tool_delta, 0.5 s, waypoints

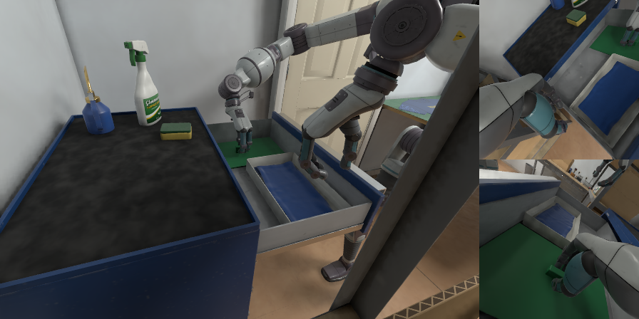R 33 471 853, 1 100 0, 33 -1 -94, 23, tips 22 36 153, 30 79 154, 6 81 154. L 209 256 402, 34 94 1, 94 -34 -1, 30, tips 21 -33 153, 30 -84 154, 6 -83 155. Base. Camera 507, 3 53 85, 100 -5 0

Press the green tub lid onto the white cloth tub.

R500500500500499500495t499501501i500499501m500495501 L500500500500500500501t500501500i500500500m500500500 B500500500
